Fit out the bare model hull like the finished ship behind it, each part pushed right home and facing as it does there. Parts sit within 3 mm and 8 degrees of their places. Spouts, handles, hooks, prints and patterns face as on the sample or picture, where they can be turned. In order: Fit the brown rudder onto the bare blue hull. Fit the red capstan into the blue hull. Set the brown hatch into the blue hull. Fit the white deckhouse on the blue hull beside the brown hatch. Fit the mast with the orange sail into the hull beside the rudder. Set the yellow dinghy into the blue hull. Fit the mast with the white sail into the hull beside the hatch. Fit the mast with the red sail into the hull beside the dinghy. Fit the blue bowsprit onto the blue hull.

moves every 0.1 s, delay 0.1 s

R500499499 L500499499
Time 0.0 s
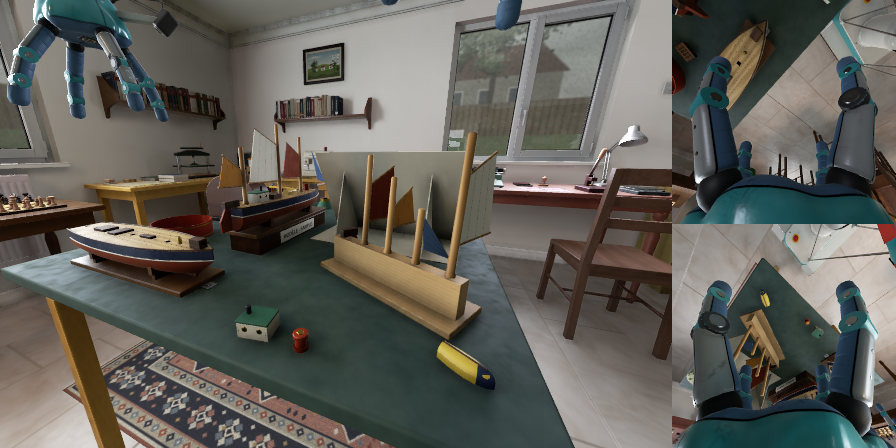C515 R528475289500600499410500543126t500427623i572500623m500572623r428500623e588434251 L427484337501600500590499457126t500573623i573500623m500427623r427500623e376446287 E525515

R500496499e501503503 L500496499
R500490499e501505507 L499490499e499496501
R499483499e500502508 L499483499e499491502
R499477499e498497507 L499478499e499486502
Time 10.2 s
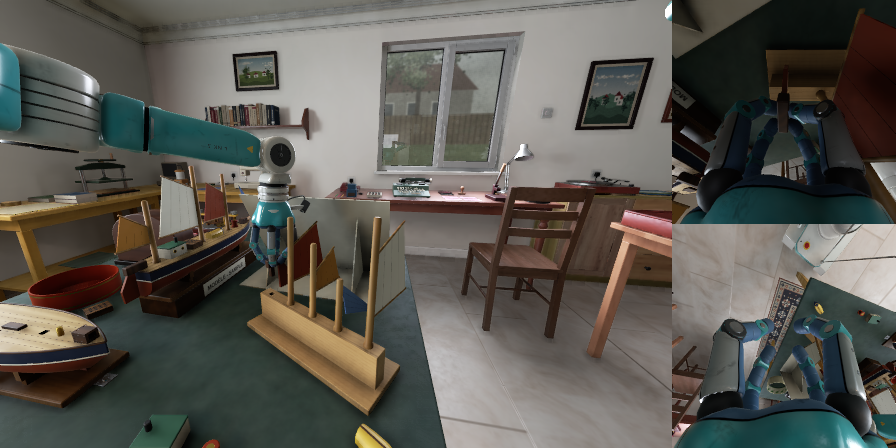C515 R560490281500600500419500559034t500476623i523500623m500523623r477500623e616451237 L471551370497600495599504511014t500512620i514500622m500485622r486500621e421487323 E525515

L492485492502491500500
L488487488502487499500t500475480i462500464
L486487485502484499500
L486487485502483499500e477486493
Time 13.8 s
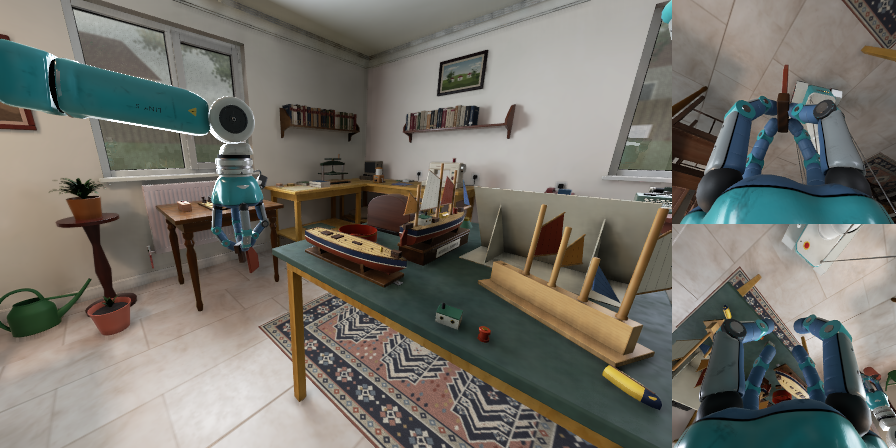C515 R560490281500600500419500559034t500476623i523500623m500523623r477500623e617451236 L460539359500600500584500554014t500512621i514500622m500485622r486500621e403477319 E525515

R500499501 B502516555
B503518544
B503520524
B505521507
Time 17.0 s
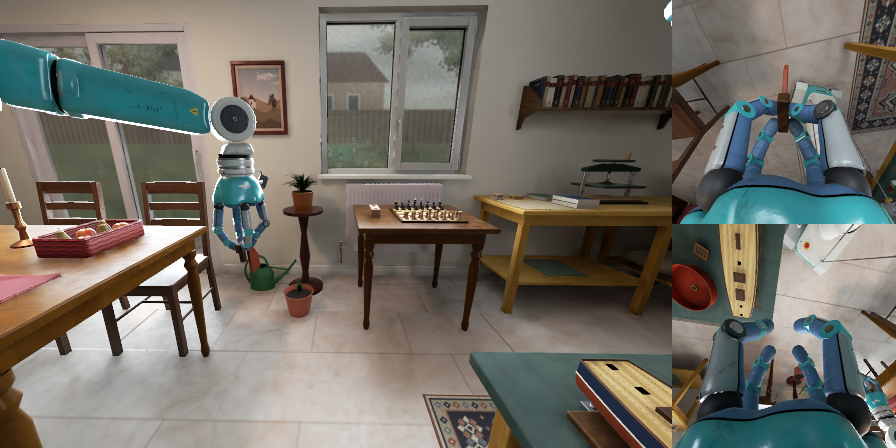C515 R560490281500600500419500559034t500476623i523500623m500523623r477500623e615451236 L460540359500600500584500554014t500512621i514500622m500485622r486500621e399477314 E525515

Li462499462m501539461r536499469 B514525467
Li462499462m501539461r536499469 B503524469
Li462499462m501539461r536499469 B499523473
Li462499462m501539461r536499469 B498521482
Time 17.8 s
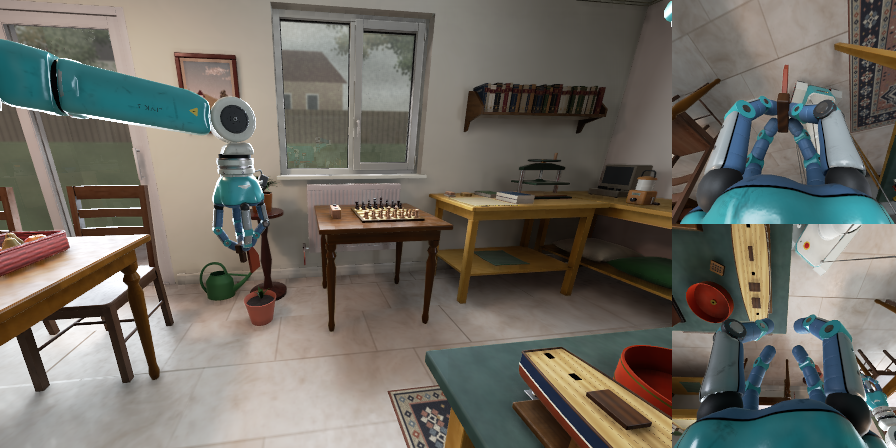C515 R560490281500600500419500559034t500476623i523500623m500523623r477500623e616451240 L460539359500600500584500554014t500512621i514500622m500485622r486500621e400477315 E525515

Li462499462m501539461r536499469 B501516443
R501499500 L501499500i462499462m501539461r536499469 B502514437
R501499499 Li462499462m501539461r536499469 B502512431
L501499500i462499462m501539461r536499469 B502510426
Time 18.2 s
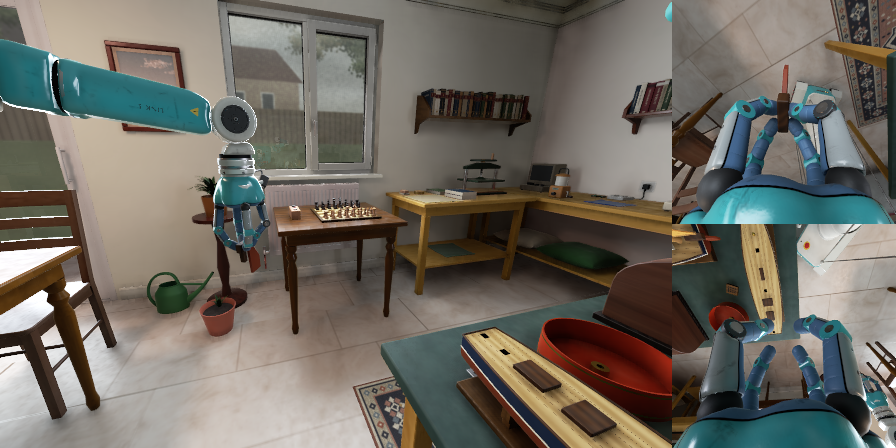C515 R560490281500600500419500559034t500476623i523500623m500523623r477500623e616451241 L460539359500600500584500554014t500512621i514500622m500485622r486500621e399477315 E525515

R500499499 Lt501476483i462499462m501539461r536499469 B503507424
Li462499462m501539461r536499469 B504504422
L501499500i462499462m501539461r536499469 B505502419
R500499500500501500500 Li462499462m501539461r536499469 B506499417
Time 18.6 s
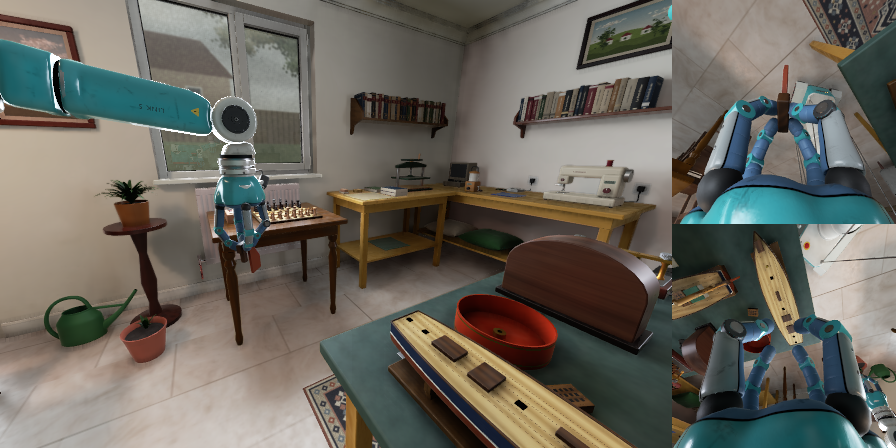C515 R560490281500600500419500559034t500476623i523500623m500523623r477500623e616451241 L461539359500600500584500554014t500512621i514500622m500485622r486500621e399477314 E525515

R501499500 Li462499462m501539461r536499469 B507496417
Li462499462m501539461r536499469 B507494419
Li462499462m501539461r536499469 B506491423
Li462499462m501539461r536499469 B506488427
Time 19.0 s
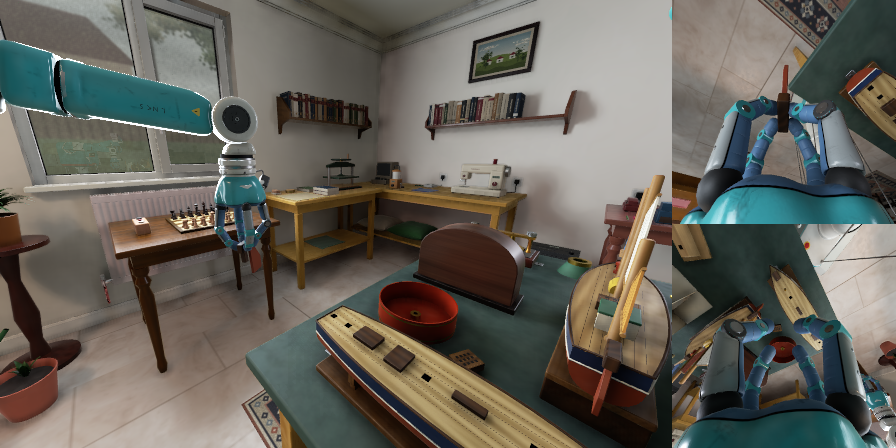C515 R560490281500600500420500559034t500476623i523500623m500523623r477500623e616451241 L461539359500600500584500554014t500512621i514500622m500485622r486500621e398477314 E525515

Li462499462m501539461r536499469 B507485433
Li462499462m501539461r536499469 B506483441
L500499500i462499462m501539461r536499469 B504480452
Li462499462m501539461r536499469 B503478457
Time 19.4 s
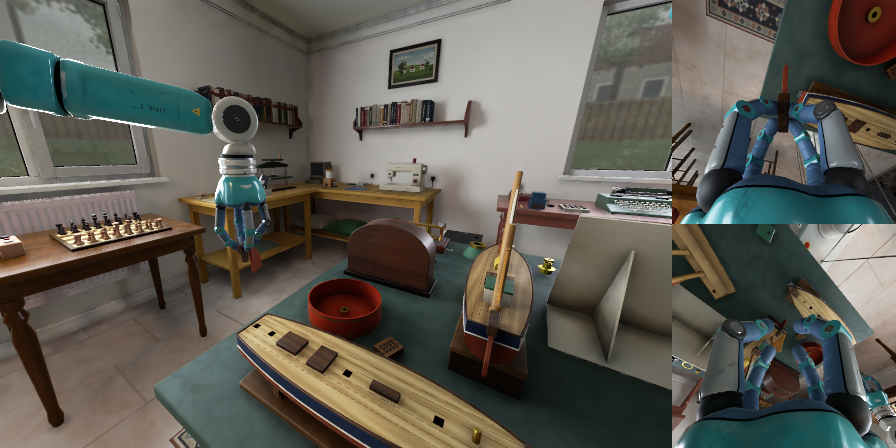C515 R560490281500600500420500559034t500476623i523500623m500523623r477500623e616451239 L461539359500600500584500554014t500512621i514500622m500485622r486500621e399477315 E525515

Li462499462m501539461r536499469 B502475462
Li462499462m501539461r536499469 B500473469
Li462499462m501539461r536499469 B499471474
L497498498i462499462m501539461r536499469 B499470472
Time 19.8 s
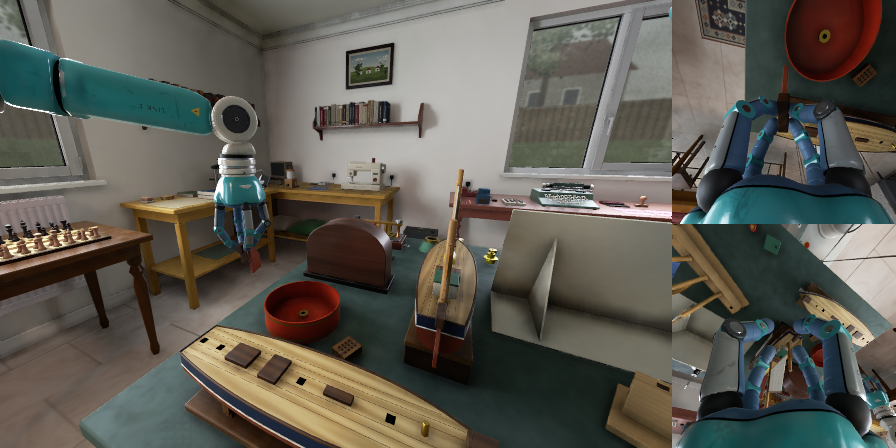C515 R560490281500600500420500559034t500476623i523500623m500523623r477500623e616451237 L461539359500600500584500554014t500512621i514500622m500485622r486500621e401477317 E525515

Li462499462m501539461r536499469 B499469476
R500499499500499500500 Li462499462m501539461r536499469 B499468482
L499499499i462499462m501539461r536499469 B500467485
Li462499462m501539461r536499469
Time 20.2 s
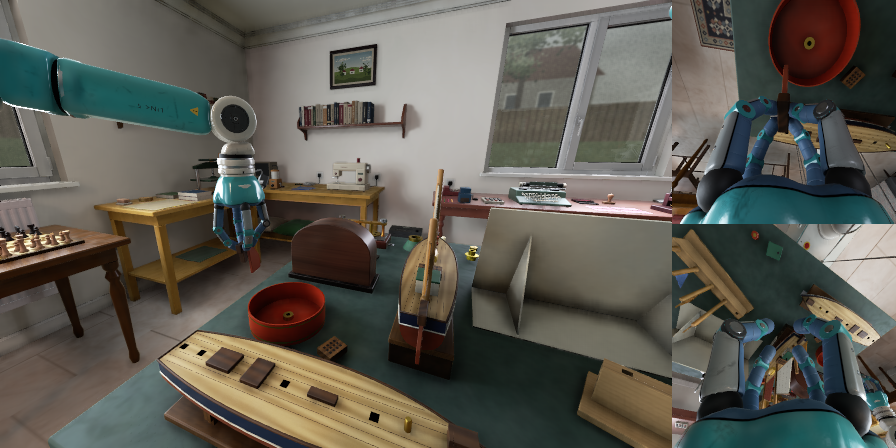C515 R560490281500600500419500559034t500476623i523500623m500523623r477500623e616451238 L460539359500600500584500554014t500512621i514500622m500485622r486500621e401477316 E525515

Li462499462m501539461r536499469
Li462499462m501539460r536499469
L499499499i462499462m501539460r536499469
Li462499462m501539460r536499469
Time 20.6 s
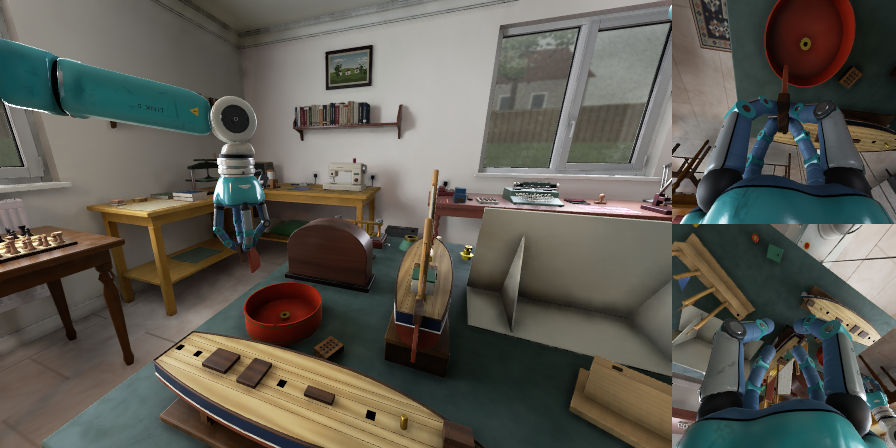C515 R560490281500600500419500559034t500476623i523500623m500523623r477500623e616451237 L460539359500600500584500554014t500512621i514500622m500485622r486500621e401477317 E525515

Lt501476483i462499462m502539460r536499469
Lt501476483i462499462m502539460r536499469
R499498499 Lt501476483i462499462m502539460r536499469
Lt501476483i462499462m502539460r536499469
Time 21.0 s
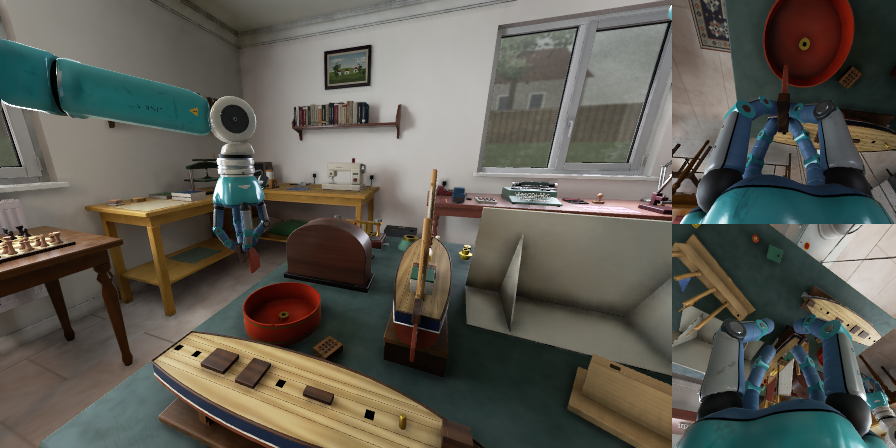C515 R560490281500600500419500559034t500476623i523500623m500523623r477500623e616451237 L460539359500600500584500554014t500512621i514500622m500485622r486500621e401477317 E525515

Lt501476483i462499462m502539460r536499469 B500500500
R500499499 Lt501476483i462499462m502539460r536499469 E494512
Lt501476483i462499462m502539460r536499469 E482539
R498499500 L496498499500499500500t501476483i462499462m502539460r536499469 E467570
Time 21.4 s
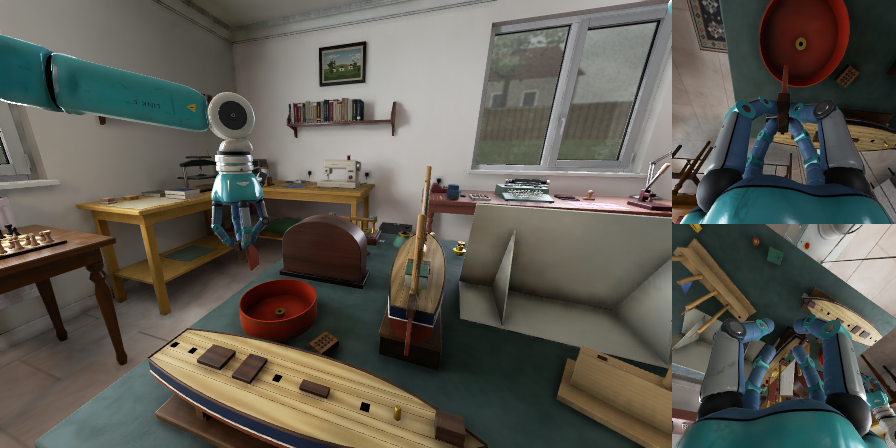C517 R559489281500600500418500558034t500476623i523500623m500523623r477500623e616450239 L459539358500600500584500555014t500512621i514500622m500485622r486500621e400476316 E525517

R497499502500499500500 L495500499t501476483i462499462m502539460r536499469 E457592
R498498499 Lt501476483i462499462m502539460r536499469 E456593
L501497498t501476483i462499462m502539460r536499469 E466573
R502499498500501500500 L503498501t501476483i462499462m502539460r535499469
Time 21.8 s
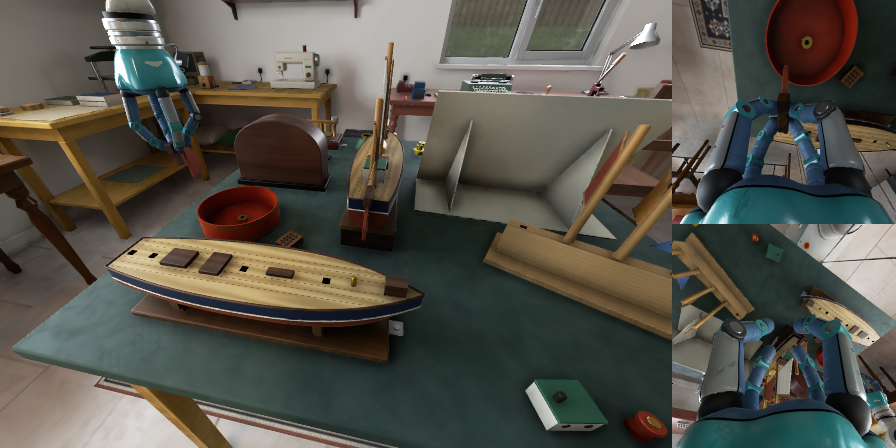C538 R548480292500600500409500542034t500476623i523500623m500523623r477500623e612441260 L435530350500600500572500569014t500512621i514500622m500485622r486500621e385467298 E515538

L503499502500501500500t501476483i462499462m502539460r535499469
R501499499 Lt501476483i462499462m502539460r535499469
Lt501476483i462499462m502539460r535499470
Lt501476483i462499462m502539460r535499470
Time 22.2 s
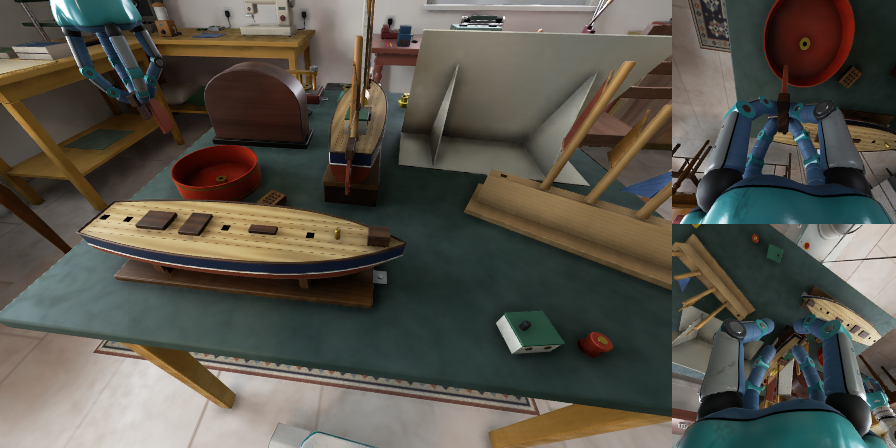C544 R546478295500600500408500539034t500476623i523500623m500523623r477500623e610439266 L431527348500600500570500572014t500512621i514500622m500485622r486500621e383465294 E512544

Lt501476483i462499462m502539460r535499470
Lt501476483i462499462m502539460r535499470
R501502498 L500499498500498500500t501476483i462499462m502539460r535499470
R504508496500502500500 L499498496500496500500t501476483i462499462m502539460r535499470
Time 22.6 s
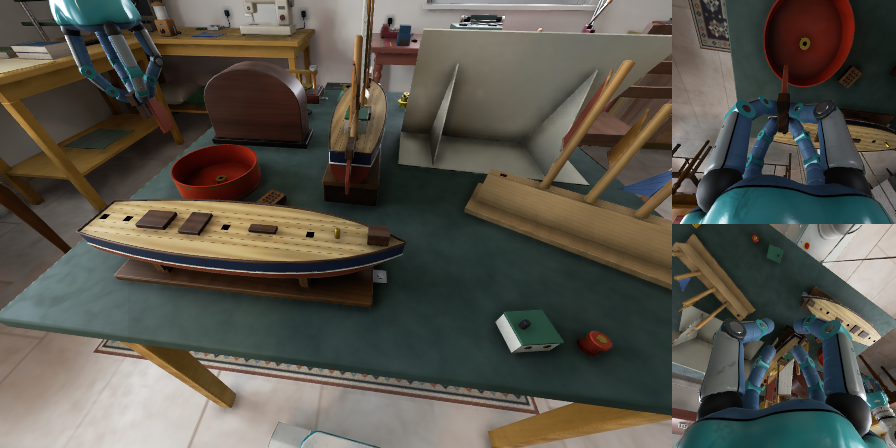C544 R546478295500600500408500538034t500476623i523500623m500523623r477500623e610439266 L431527348500600500569500572014t500512621i514500622m500485622r486500621e383465294 E512544

R508518495500503500500 L497498493500493500500t501476483i462499462m502539460r535499470
R513529492500505500500 L496499490500488500500t501476483i462499462m502539460r535499470
R517538489500506500500 L495499487500485500500t501476483m502539460r535499470
R519542488500507500500 L494498485501483500500t501476483m502539460r535499470
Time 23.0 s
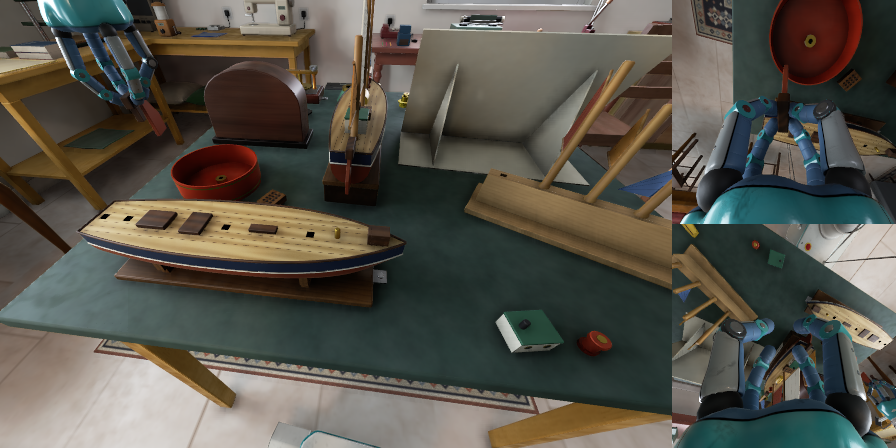C544 R550489293500600500410500544034t500476623i523500623m500523623r477500623e615443264 L429527345500600500558500581014t500512621i514500622m500485622r486500621e381464292 E512544

R519543488500507500500 L494498485500482500500t501476483m502539460r535499470
R519543488501507500500 L494498485500482500500t501476483m502539460r535499470
R519543489500507500500e518521486 L494499486500483500500t501476483m502539460r535499470
R519543489500507500500e517519485 L494499485500483500500t501476483m502539460r535499470
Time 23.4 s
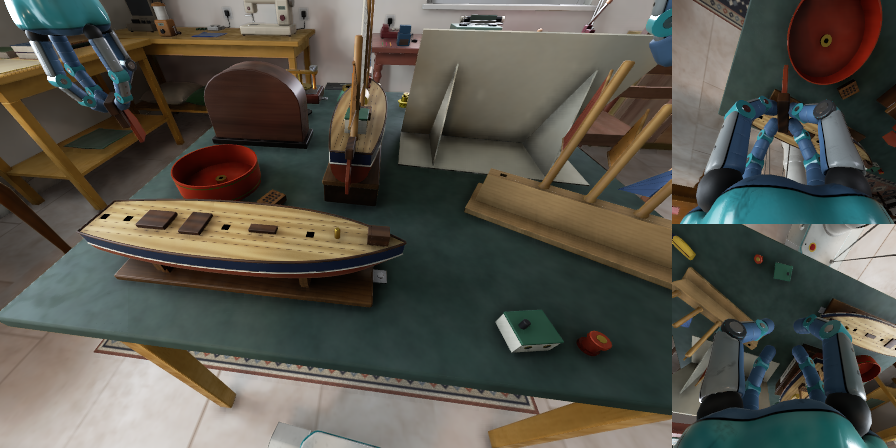C544 R558506288500600500415500552034t500476623i523500623m500523623r477500623e624453259 L427527340500600500537500593014t500512621i514500622m500485622r486500621e376462288 E512544

R519544488500507500500 L494498485500482500500t501476483m502539460r535499470
R519544488500507500500 L494498485500482500500t501476483m502539460r535499470
R519543488500507500500 L494498485500483500500t501476483i462499461m502539459r535499469
R519543488500508500500 L494499485500483500500t501476483i462499461m502539459r535499469
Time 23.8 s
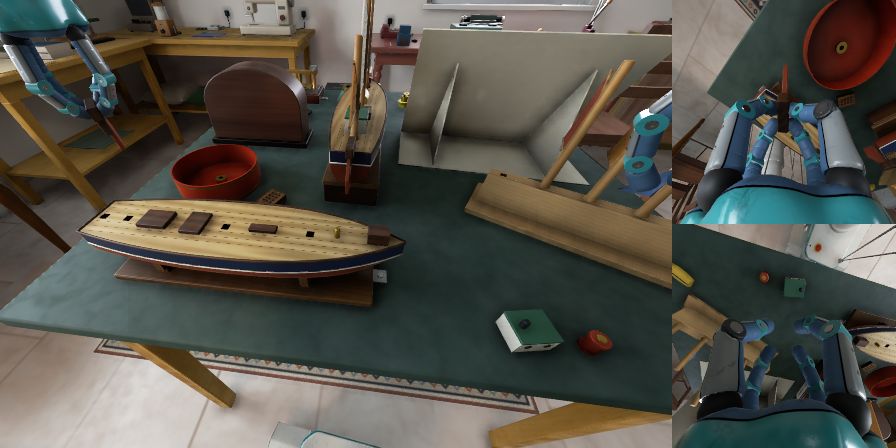C544 R567529283500600500422500562034t500476623i523500623m500523623r477500623e631463252 L424527333500600500508500600014t500512621i514500621m500485622r486500621e372461284 E512544

R519543489501508500500 L494499486500482500500t501476483i462499461m502539459r535499469
R519544489501507500500 L494499486500482500500t501476483m502539460r535499470
R517542490500506500500 L495498486500484500500t501476483m502539460r535499470
R512537493500505500500 L495498488500486500500t501476483m502539460r535499470
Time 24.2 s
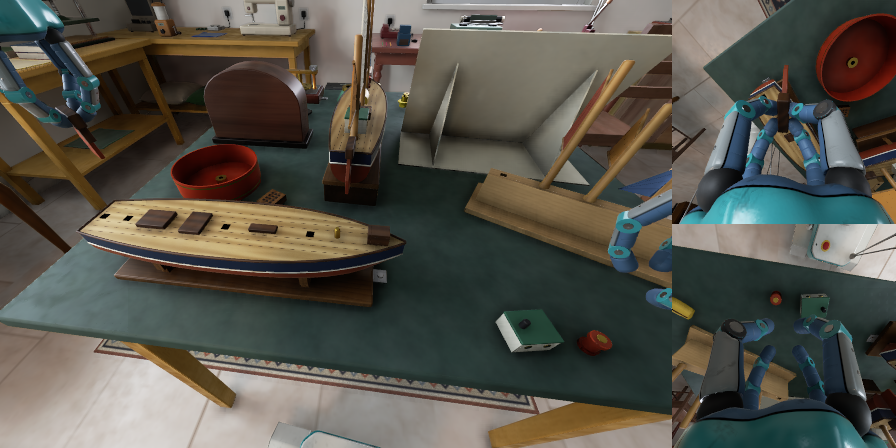C544 R575546278500600500428500570034t500476623i523500623m500523623r477500623e636473244 L421527327500600500484500599014t500512621i514500621m500485622r486500621e369459279 E512544

R508529495 L496499491500488500500t501476483m502539460r535499470
R503520497 L497499493500492499500t501476483m502539460r535499470
R501511499e498504502 L498499495500496500500t501476483i462499461m502539459r535499469
Lt501476483i462499461m502539459r535499469
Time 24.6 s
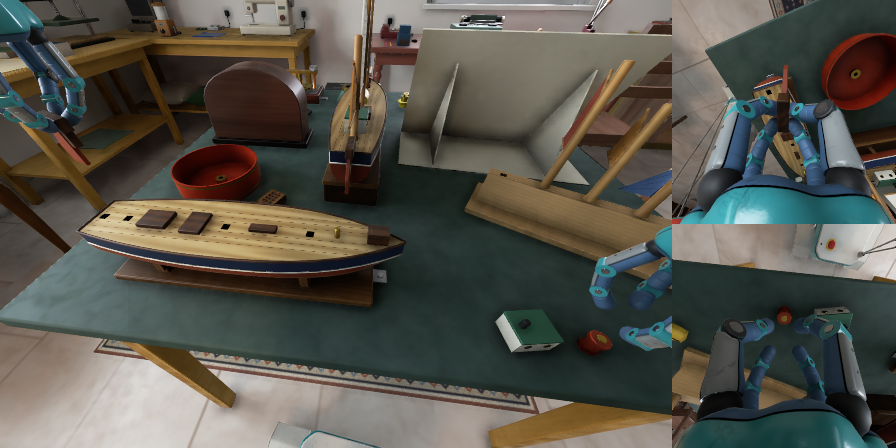C544 R579561276500600500431500573034t500476623i523500623m500523623r477500623e637480241 L420527323500600500466500594014t500512621i514500621m500485622r486500621e367457275 E512544

R500499500 L500499499500500500500t501476483i462499461m502539459r535499470
Lt501476483i462499461m502539459r535499470
Lt501476483i462499461m502539459r535499470
R499502499 Lt501476483i462499461m502539459r535499470
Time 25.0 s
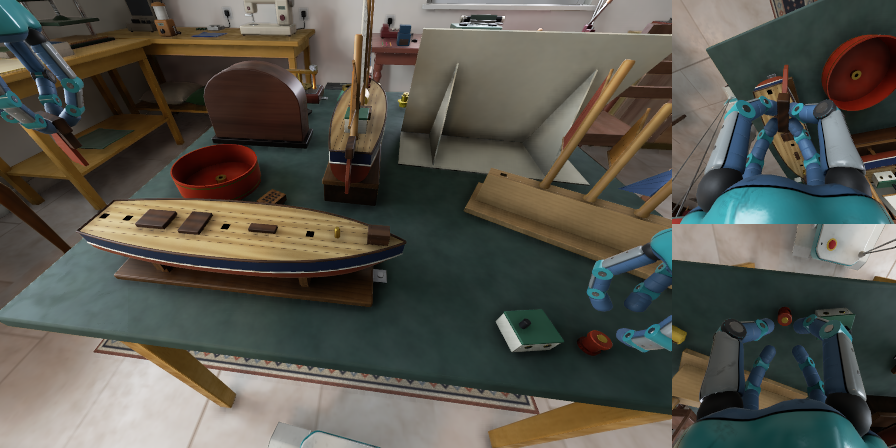C544 R579561276500600500431500573034t500476623i523500623m500523623r477500623e637480242 L420527323500600500465500594014t500512621i514500621m500485622r486500621e367457275 E512544

R499510498500501499500 Lt501476483i462499461m502539459r535499470
R499517497 Lt501476483i462499461m502539459r535499470
R499521497 Lt501476483i462499461m502539459r535499470
R500521498 Lt501476483i462499461m502539459r535499470
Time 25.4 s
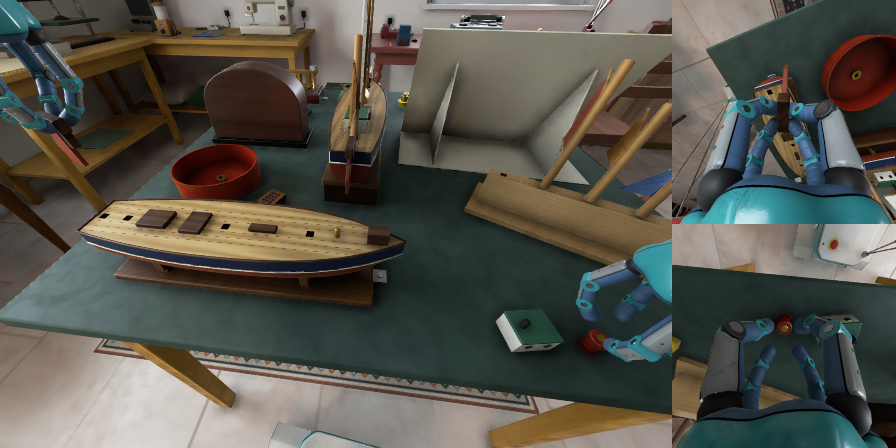C544 R578567275500600500432500573034t500476623i523500623m500523623r477500623e636483242 L420527323500600500465500594014t500512621i514500621m500485622r486500621e367457275 E512544

R500518499 Lt501476483i462499461m502539459r535499470
R500512500 Lt501476483i462499461m502539459r535499470
R500504500 Lt501476483i462499461m502539459r535499470
Lt501476483i462499461m502539459r535499470
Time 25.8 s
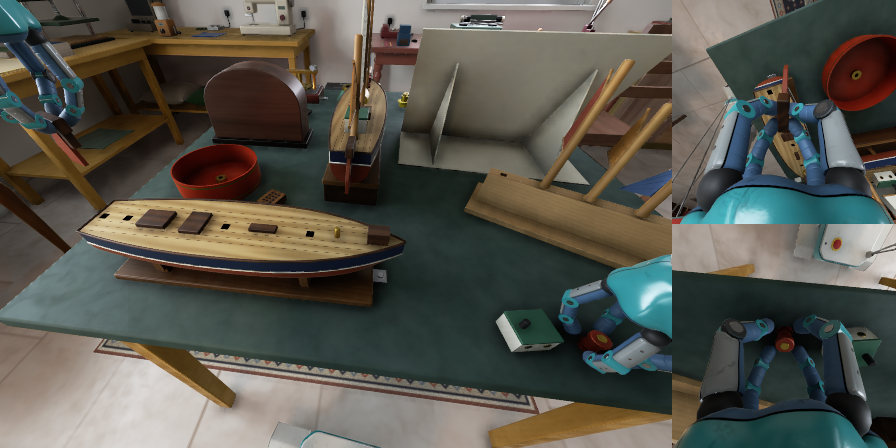C544 R579574275501600500432500573034t500476623i523500623m500523623r477500623e634488242 L420527323500600500465500594014t500512621i514500621m500485622r486500621e367457275 E512544

Lt501476483i462499461m502539459r535499470
Lt501476483i462499461m502539459r535499470
Rt500508500i493500500m500493500r507500500 Lt501476483i462499461m502539459r535499470
Rt500512500i488500500m500488500r512500500 Lt501476483i462499461m502539459r535499470
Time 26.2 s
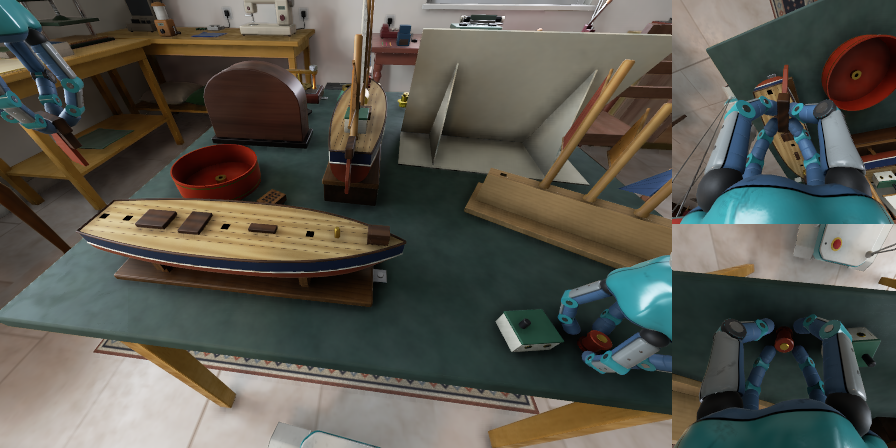C544 R578574275500600500432500573034t500476623i523500623m500523623r477500623e634488242 L420527323500600500465500594014t500512621i514500621m500485622r486500621e367457275 E512544

Rt500512500i488500500m500488500r512500500 Lt501476483i462499461m502539459r535499470
Rt500508496i488500494m500488494r512500494 Lt501476483i462499461m502539459r535499470
Rt500503500i497500500m500497500r503500500 Lt501476483i462499461m502539459r535499470
Rt500508496i489500495m500488494r511500495 Lt501476483i462499461m502539459r535499470
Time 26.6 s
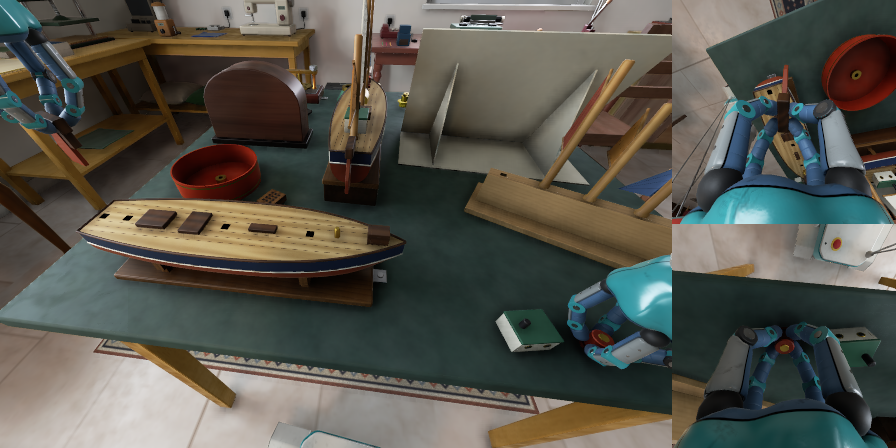C544 R578574275500600500432500573012t500488622i512500622m500513622r488500622e634488242 L420527323500600500465500594014t500512621i514500621m500485622r486500621e367457275 E512544

Rt500518490i476500485m500475485r524500485 Lt501476483i462499461m502539459r535499470
Rt500526481i465500470m500464470r535500470 Lt501476483i462499461m502539459r535499470
Rt500522484i470500476m500468475r531500475 Lt501476483i462499461m502539459r535499470
Rt500519487i473500480m500472479r528500480 Lt501476483i462499461m502539459r535499470
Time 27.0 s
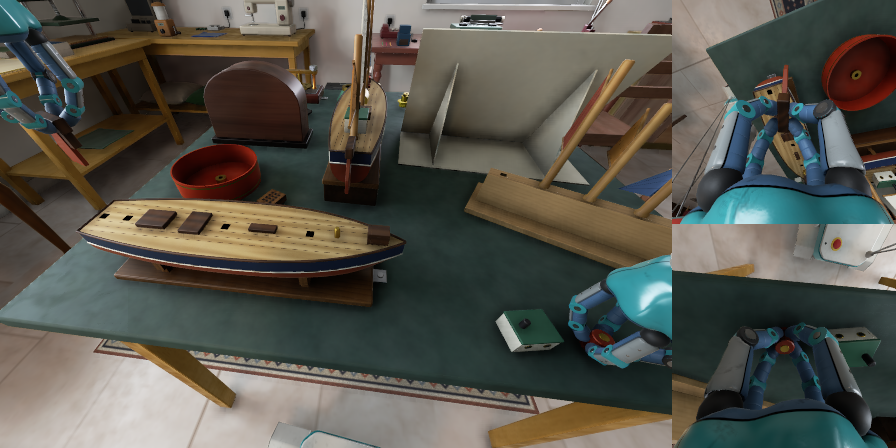C544 R578574275500600500432500573008t500490622i511500622m500512623r489500622e634488242 L420527323500600500465500594014t500512621i514500621m500485622r486500621e367457275 E512544

Rt500517489i475500482m500474482r526500482 Lt501476483i462499461m502539459r535499470
Ri476500483m500475482r525500483 Lt501476483i462499461m502539459r535499470
Rt500516490i476500484m500475483r524500484 Lt501476483i462499461m502539459r535499470
R500496499i477500485m500476484r523500484 L500500499500499500500t501476483i462499461m502539459r535499470
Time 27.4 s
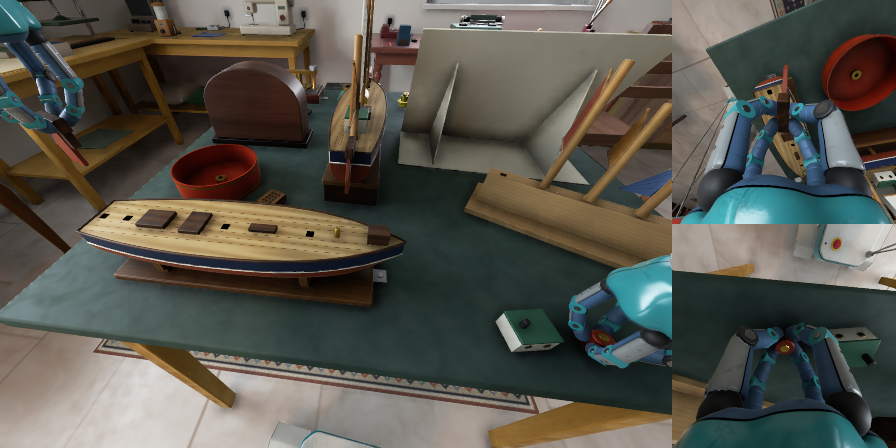C544 R578574275500600500432500573009t500490622i511500622m500512623r489500622e634488242 L420527323500600500465500594014t500512621i514500621m500485622r486500621e367457275 E512544

R500490499t500515490i478500485 L500502497499496499500t501476483i462499461m502539459r535499470
R500482500t500515491i478500486m500477485r523500486 L499507493499493499500t501476483i462499461m502539459r535499470
R500474500500501500500 L498511490498489499500t501476483i462499461m502539459r535499470
R496468500 L498514488497485498500t501476483i462499461m502539459r535499470
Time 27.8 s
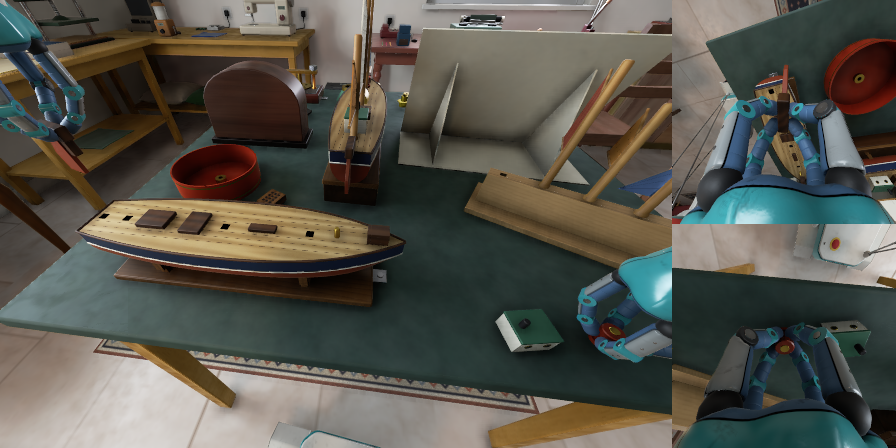C544 R578569275500600500432500573009t500490622i511500622m500512623r489500623e635486242 L419530321501600499458501591014t500512621i514500621m500485622r486500621e366457275 E512544

R487465502500502500500 L498516488497484498500t501476483i462499461m502539459r535499470
R476468504500504500500 L498518489497486498500t501476483i462499461m502539459r535499470e499502499
R466476506500505500500t500514491i480500487m500478486r521500486 L498520490498490499500t501476483i462499461m502539459r535499470
R463485507500504500500m500479486 L499519493499494499500t501476483i462499461m502539458r535499470
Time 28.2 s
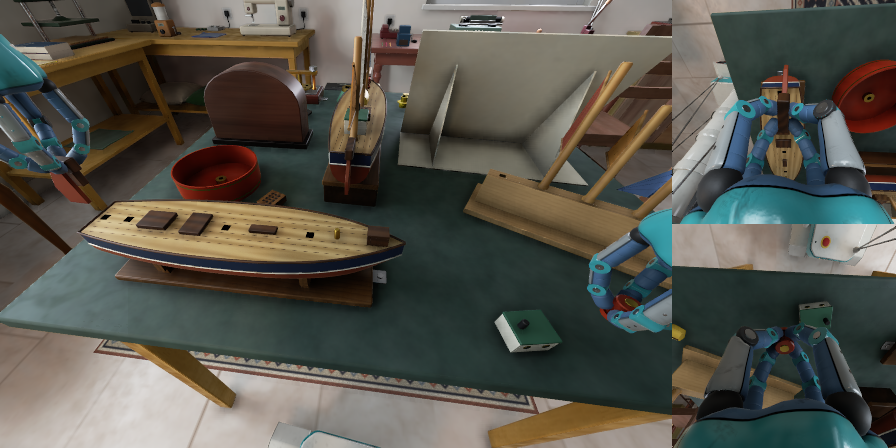C544 R571556277500600500435500576009t500489622i511500622m500512623r489500623e634481245 L419539316504600495439507579014t500512621i514500621m500485622r486500621e366460274 E512544

R467490507500503500500t500514492 L500516495t501476483m502539458r535499470
R474492505500503501500 L500510498t501476483m502539458r535499470
R482495503t500515491i479500487m500478486 Lt501476483m502539458r535499470
R490497501500501500500 Lt501476483m502539458r535499470
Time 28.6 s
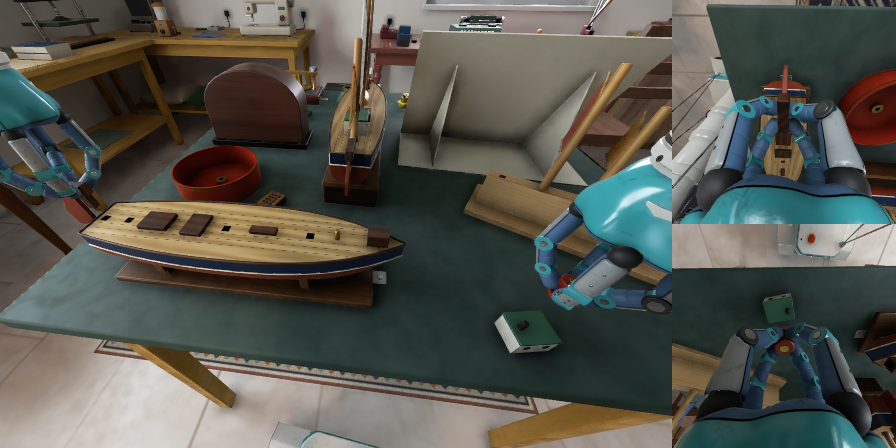C544 R558552279500600500439500579009t500489623i511500622m500512623r489500623e625483256 L419545314505600494437508577014t500512621i514500621m500485622r486500621e366462274 E512544

Lt501476483m502539458r535499470
Lt501476483m502539458r535499470
Lt501476483m502539458r535499470
Lt501476483m502539458r535499470
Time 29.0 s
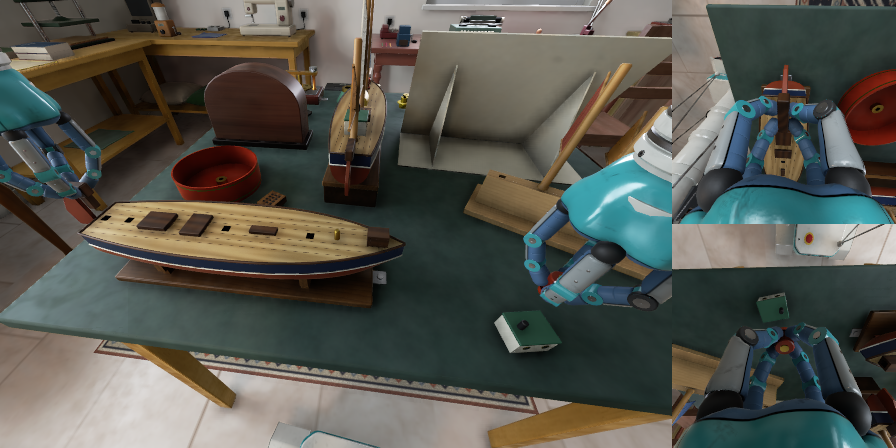C544 R556552280500600500440500580009t500489623i511500622m500512623r489500623e623484258 L419545315505600494437508577014t500512621i514500621m500485622r486500621e365462274 E512544

L500500499t501476483m502539458r535499470
Rt500514492i480500488m500479487r521500487 L501502499t501476483m502539458r535499470
L502503498500500501500t501476483m502539458r535499470
L502504498t501476483m502539458r535499470
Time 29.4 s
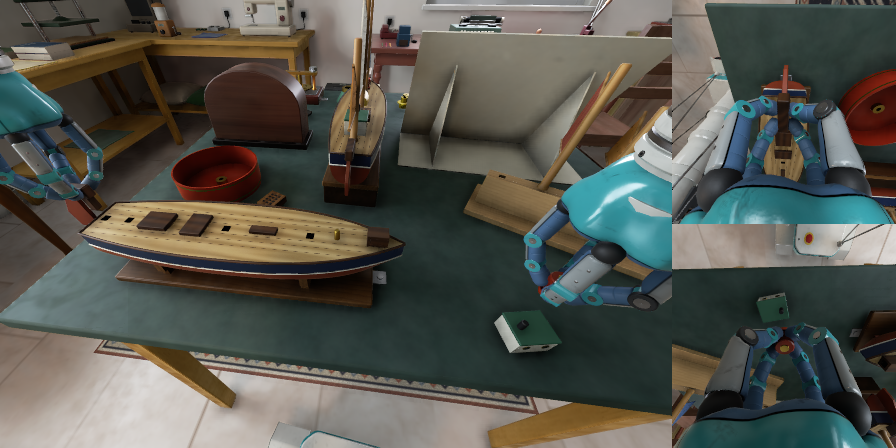C544 R556552280500600500440500580009t500489623i511500623m500512623r489500623e623484258 L419546314505600494437508577014t500512621i514500621m500485622r486500621e366463274 E512544

L502504498t501476483m502539458r535499470
L501504499t501476483m502539458r535499470
L501504499t501476483m502539458r535499470
L500505499500500501500t501477483m502539458r535499470
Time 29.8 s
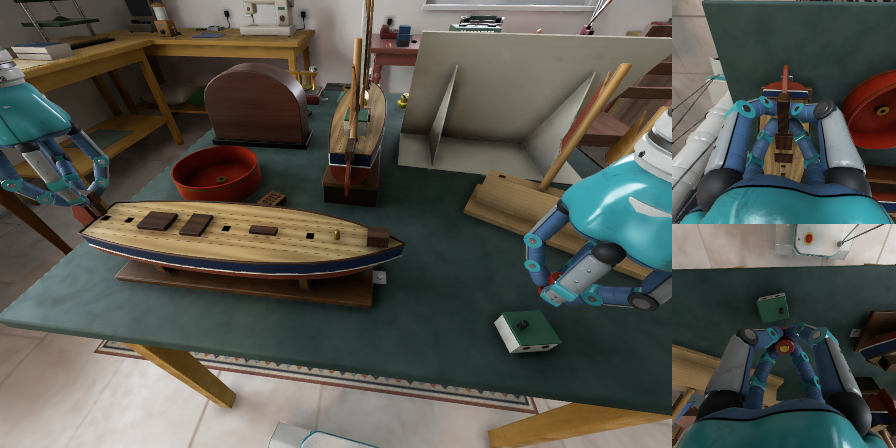C544 R556552280500600500440500580009t500489623i511500623m500512623r489500623e624484258 L420549314504600494437507577014t500512621i514500621m500485622r486500621e366464275 E512544

Ri481500488m500480487r520500487 L500505499t501477483m502539458r535499470
L500504499t501476483m502539458r535499470
L500504499t501476483m502539458r535499470
L500504500t501477483m502539458r535499470
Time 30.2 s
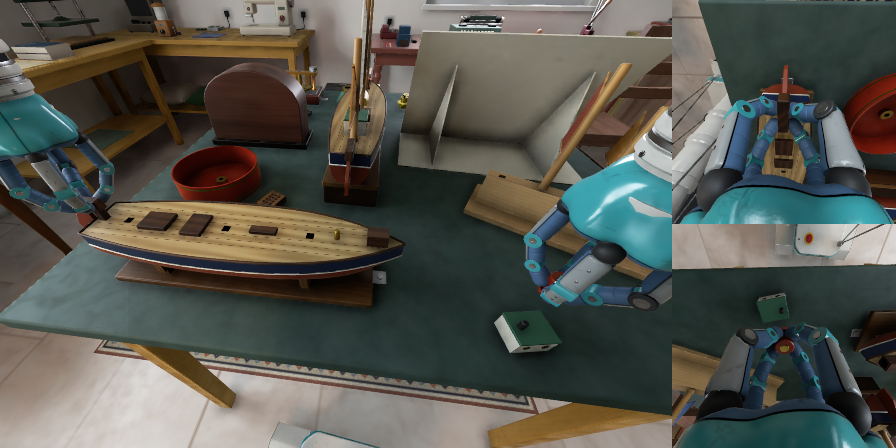C544 R556552280500600500440500580009t500489623i511500623m500512623r489500623e624484258 L420551314503600494437507577014t500512621i514500621m500485622r486500621e367466276 E512544

L500505499t501477483m502539458r535499470
L500505499t501476483m502539458r535499470
L500506499m502539458
L500506499t501477483m502539458
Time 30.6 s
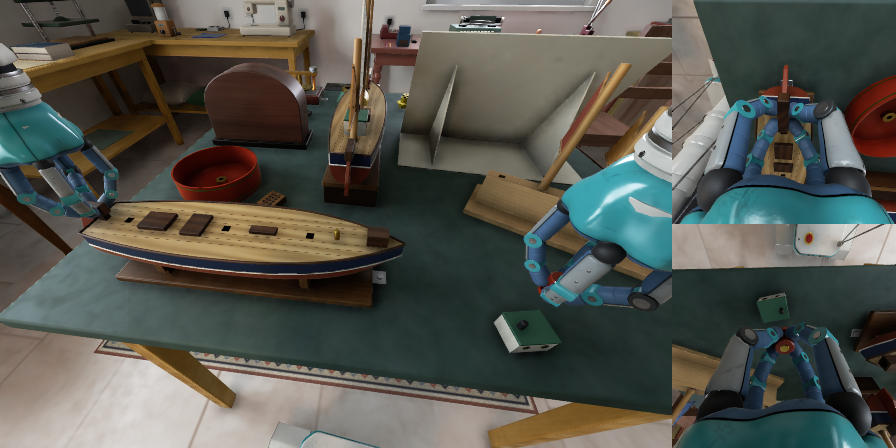C544 R556552280500600500440500580009t500489623i511500623m500512623r489500623e623484258 L420553314503600494437507577014t500512621i514500621m500485621r486500621e367467277 E512544

L500506499t501477483m502539458
L500506499m502539458
L500507499m502539458
L500507499m502539458
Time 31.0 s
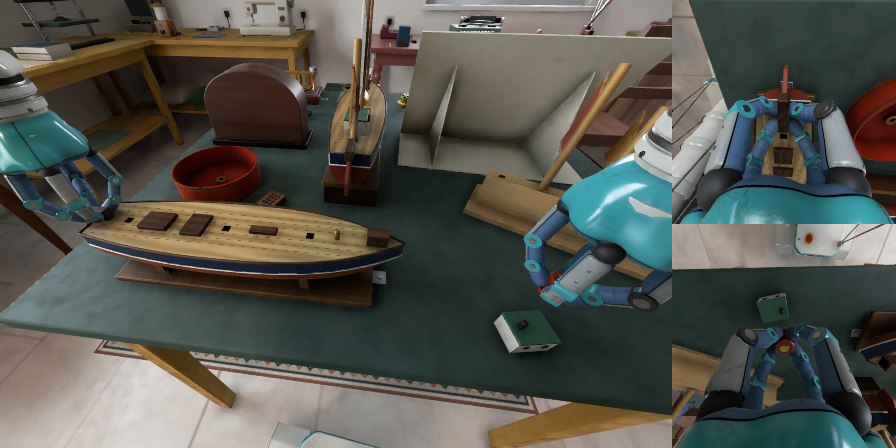C544 R556552280500600500440500580009t500489623i511500623m500512623r489500623e623484258 L420555314503600494437507577014t500512621i514500621m500485621r486500621e367468277 E512544

L500509499m502539458
L500511499t500473479i463500465m500538465r537500465
L500513499
L499515499
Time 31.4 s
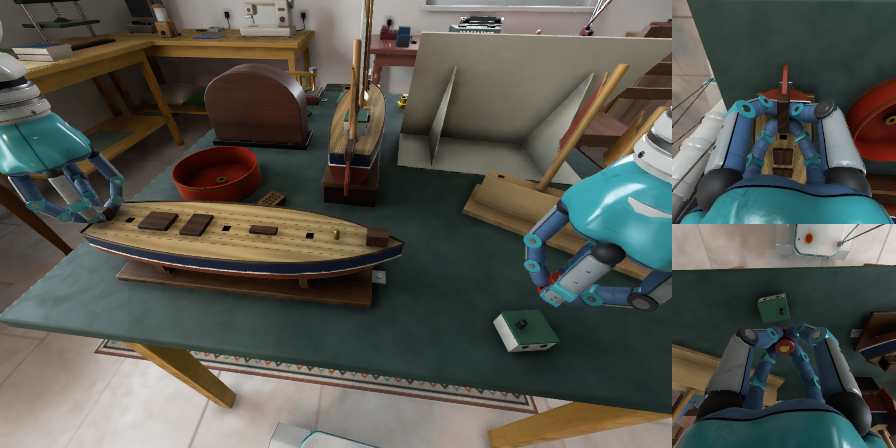C544 R556552280500600500440500580009t500489623i511500623m500512623r489500623e623484258 L420556315503600495437506577014t500512620i514500621m500485621r486500621e367469277 E512544

hold
L499513498499500500500
hold
hold
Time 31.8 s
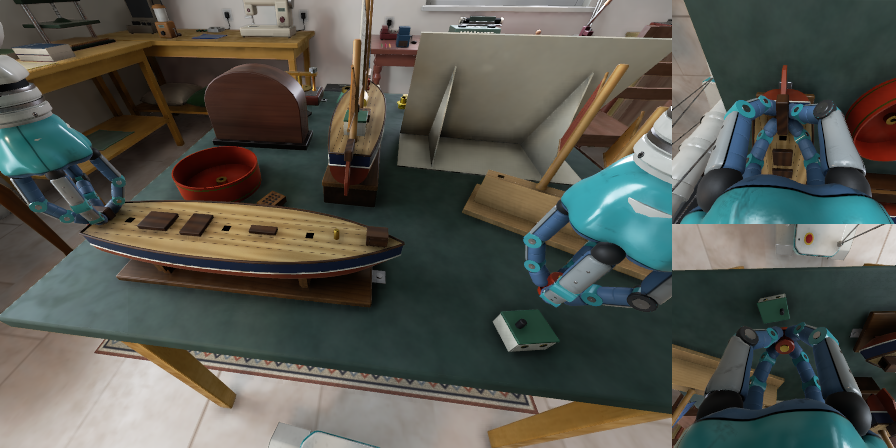C544 R556552280500600500440500580009t500489623i511500623m500512623r489500623e623484258 L420556315504600495437507577013t500511620i514500621m500485622r487500621e367469278 E512544

L499507499
L499501499t500480486i469500476m500532476r530500477
L499500499t500493496i488500494m500513494r512500494
Lt500501500i501500500m500499500r499500500
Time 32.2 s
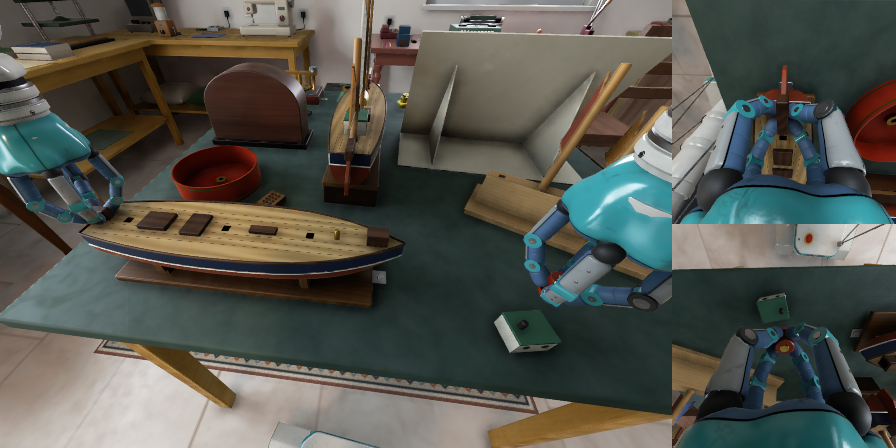C544 R556552280500600500440500580009t500489623i511500623m500512623r489500623e623484258 L420556314504600494437507577014t500512620i515500621m500485622r487500621e367469277 E512544

Lt500502500i502500500m500498500r498500500
Lt500502500i503500500m500497500r497500500
hold
Lm500498500
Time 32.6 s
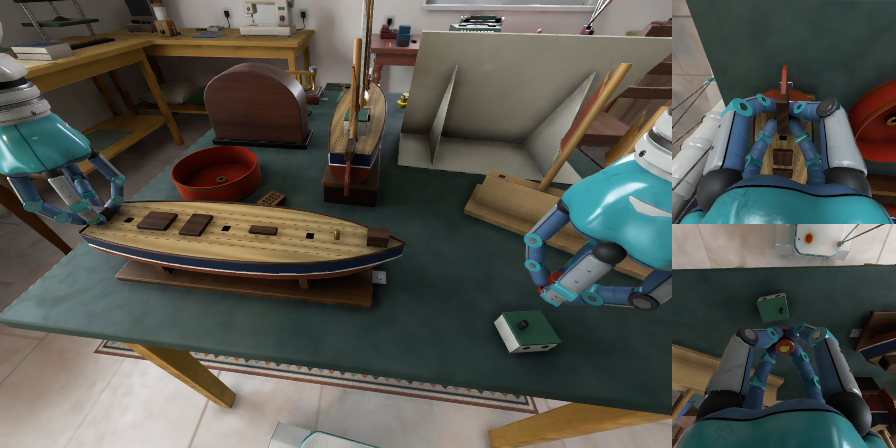C544 R556552280500600500440500580009t500489623i511500623m500512623r489500623e623484258 L420556314504600494437507577019t500515621i518500622m500482622r485500621e367469277 E512544

Lr497500500
Lt500500499
L500500499i499500499r497500501
hold
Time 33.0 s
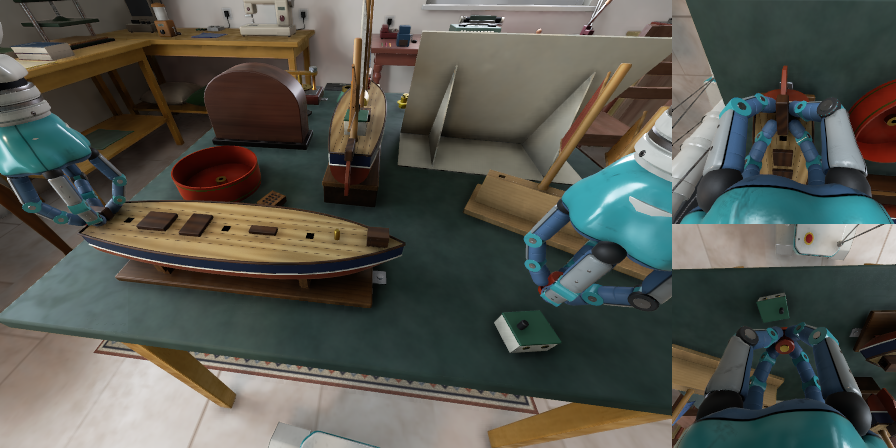C544 R556552280500600500440500580009t500489623i511500623m500512623r489500623e623484258 L420556314504600494437507577020t500515620i519500622m500482622r484500620e367469277 E512544

hold
Lm500498501
L500499499i499500500r498500502
L501493499
L503487499t500507504i504500502m500496502r497500504
